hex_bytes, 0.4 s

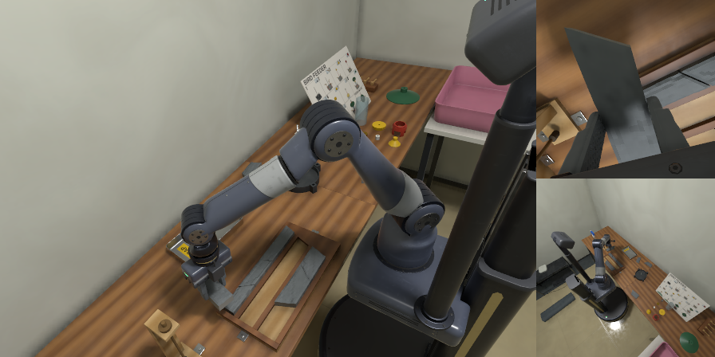R -212 755 480, -4 100 -6, 71 7 70, 44. Base. Camera 866, -6 64 76, 100 10 0

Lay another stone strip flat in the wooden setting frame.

7448A8802824851BAFB09800800800
